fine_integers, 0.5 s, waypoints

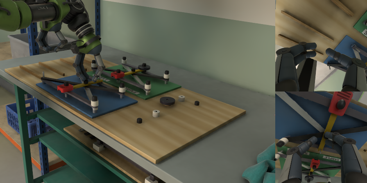R 422 -194 78, 0 1 -100, -38 92 1, 20, tips 0 -19 145, 12 18 146, -12 18 146. L 438 87 107, 1 0 -100, 41 -91 1, 21, tips 0 20 129, 12 -19 131, -12 -19 131. Base. Camera -161 -1029 429, 65 66 -37, 72 -69 4
42218,-19381,7763,-6104,30810,99,2000,0,-1933,14511,1151,1787,14578,-1152,1768,14574,43799,8739,10699,30655,6649,68,2145,0,1970,12915,1151,-1887,13097,-1151,-1885,13089,0,0,0

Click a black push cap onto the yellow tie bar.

42259,-19520,8287,-6085,30818,20,2188,0,-1980,14506,1151,1947,14768,-1152,1968,14774,43895,8687,10675,30654,6649,53,2138,0,1975,12909,1151,-1878,13082,-1151,-1876,13073,7,-1,-1
